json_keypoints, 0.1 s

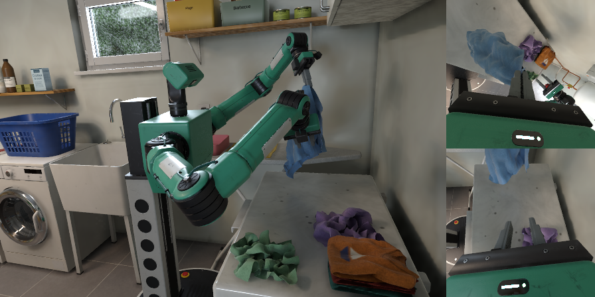R 551 -172 289, 19 68 -70, 98 -6 21, 33. L 574 136 455, 22 -47 -85, 36 -78 52, 2. Base. Camera 508 -1176 551, -22 94 -26, 98 21 -6
{"right": {"points": [527.7, -253.8, 373.7, 525.2, -169.9, 283.9, 576.8, -173.3, 295.0]}, "left": {"points": [548.0, 192.6, 557.6, 578.2, 127.1, 461.0, 570.2, 144.5, 449.3]}, "base": [0.0, 0.0, 0.000]}

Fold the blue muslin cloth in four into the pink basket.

{"right": {"points": [527.6, -253.8, 373.8, 525.1, -169.9, 284.1, 576.7, -173.2, 295.1]}, "left": {"points": [552.5, 198.8, 550.1, 574.8, 131.4, 452.6, 569.2, 152.0, 440.2]}}
